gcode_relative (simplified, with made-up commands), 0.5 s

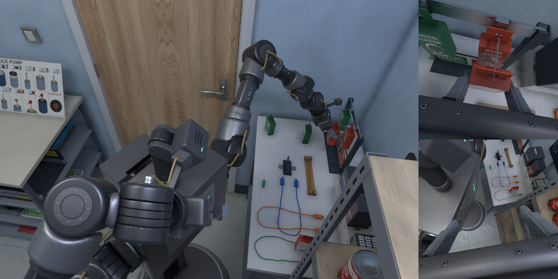R 236 -83 632, -9 54 -83, 84 49 23, 110. L 279 780 204, 57 33 -76, 51 -86 1, 57. Base. Camera 446 -288 1160, -43 52 -74, 76 64 0

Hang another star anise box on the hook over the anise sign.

T2 G91 G1 X26.2 Y15.7 Z-6.7 A0.0 B0.0 C0.0 S54.5
